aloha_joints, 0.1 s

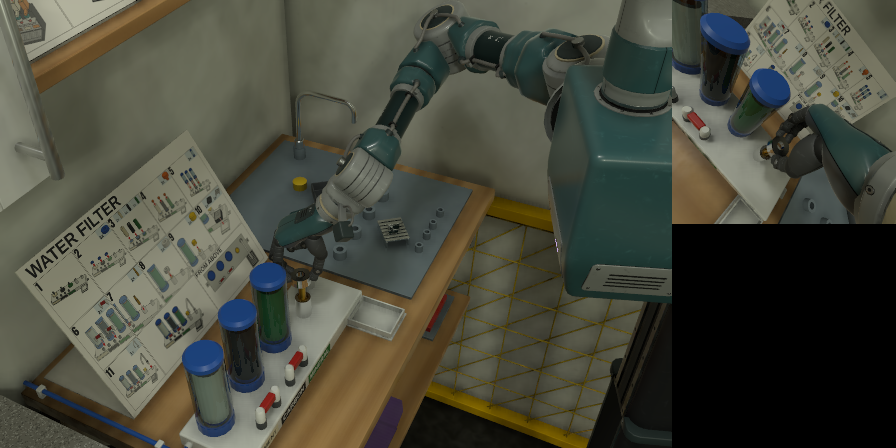R joints 68 59 -100 124 24 -64 85, 463 -156 127, 0 1 -100, 100 0 0, 25, tips 15 25 125, 24 66 126, 6 65 125, -10 43 56, -22 42 51. Torso joints 852. Base. Camera 282 708 962, 10 -76 -64, -99 -12 -2
[1.182, 1.034, -1.752, 2.160, 0.426, -1.114, 1.480, 0.26, 0.015, 0.025, 0.125, 0.024, 0.066, 0.126, 0.006, 0.065, 0.125, -0.010, 0.043, 0.056, -0.022, 0.042, 0.051, 0.852, 0.000, 0.000, 0.000]

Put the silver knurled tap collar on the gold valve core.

[1.141, 1.005, -1.766, 2.156, 0.320, -1.163, 1.516, 0.11, 0.016, 0.043, 0.120, 0.023, 0.056, 0.123, 0.005, 0.057, 0.122, -0.010, 0.044, 0.056, -0.021, 0.041, 0.052, 0.852, 0.000, 0.000, 0.000]
